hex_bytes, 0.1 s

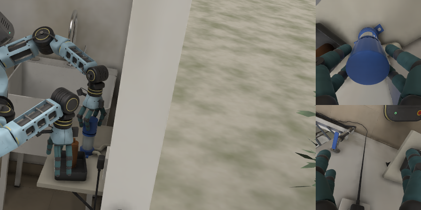R -178 867 1389, 0 100 0, -40 0 92, 112, tips 19 -66 131, 19 66 131, -19 66 131, -19 -66 131. L -117 927 1805, 0 100 -1, 59 0 81, 50, tips 19 33 130, 19 -33 131, -19 -33 131, -19 33 131. Base. Camera 1913, 7 40 91, 98 -17 0

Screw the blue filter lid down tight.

8008008008008008000008008008008008008008008008008008008008008027F67FE7FE5508C0800800800800800800800800800800800800800800800
